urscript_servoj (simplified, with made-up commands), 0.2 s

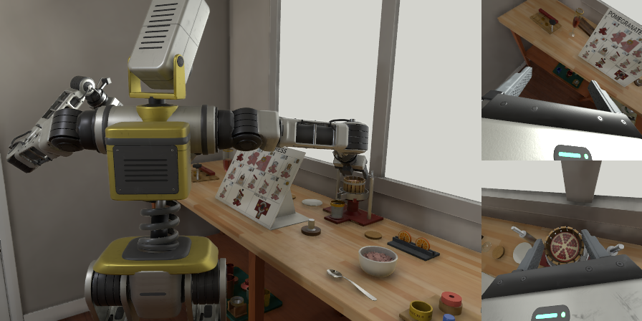R joints 48 82 -63 74 -128 34 49, 501 -668 172, 63 -43 -65, -57 -82 0, 74. L joints 55 47 -20 112 -109 87 7, 517 215 379, 63 -44 -64, -58 -82 0, 110. Torso joints 459. Base. Camera -929 -177 551, 98 -3 -22, -3 -100 0
right: servoj([0.8461, 1.4367, -1.0970, 1.3002, -2.2310, 0.5907, 0.8602])
right: rq_move(84)
left: servoj([0.9592, 0.8286, -0.3575, 1.9531, -1.8969, 1.5106, 0.1212])
left: rq_move(0)
set_torso([0.459])
set_base([0.000, 0.000, 0.0000])

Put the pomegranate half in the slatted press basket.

right: servoj([0.8466, 1.4361, -1.0969, 1.2995, -2.2307, 0.5918, 0.8597])
